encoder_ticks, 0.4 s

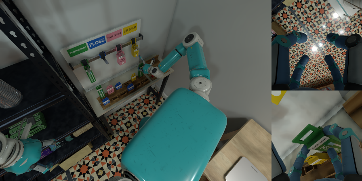R joints 79 74 -120 120 -4 -63 -51, 504 -403 154, 84 -19 -50, -49 12 -86, 124, tips 0 -98 105, 24 0 124, 0 39 123, -25 0 124. L joints 109 95 -64 114 -51 115 -37, 294 359 516, 1 0 -100, 0 -100 0, 48, tips 0 31 123, 30 0 124, 0 -30 124, -30 0 124. Torso joints 576. Base. Camera 61 186 976, 33 -39 -86, -75 -67 1
2941,2895,688,3415,1998,1334,1472,124,0,-98,105,24,0,124,0,39,123,-25,0,124,3293,3127,1325,3342,1468,3356,1631,48,0,31,123,30,0,124,0,-30,124,-30,0,124,576,0,0,2048

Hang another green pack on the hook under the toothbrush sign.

2956,2909,689,3430,2011,1336,1459,124,0,-99,105,15,0,121,0,39,123,-14,0,120,3293,3128,1325,3342,1468,3356,1631,48,0,31,123,31,0,124,0,-31,124,-31,0,124,576,0,0,2048
